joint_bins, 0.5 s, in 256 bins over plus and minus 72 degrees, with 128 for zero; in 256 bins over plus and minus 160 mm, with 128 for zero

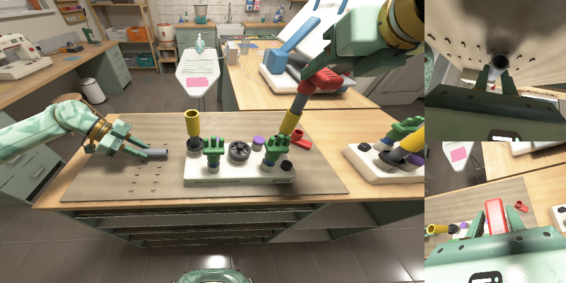R joints 137 59 -88 131 -129 110 -144, 454 -229 321, 70 0 -72, 1 -100 1, 47. L joints 75 63 -71 99 -85 79 -87, 486 223 52, -1 -69 -72, 100 -1 0, 27. Torso joints 294. Base. Camera 164 -2 430, 69 -2 -72, -3 -100 0

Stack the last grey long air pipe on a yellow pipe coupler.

131 128 130 128 131 131 126 109 167 120 123 136 98 167 125 49 128 128 128 128
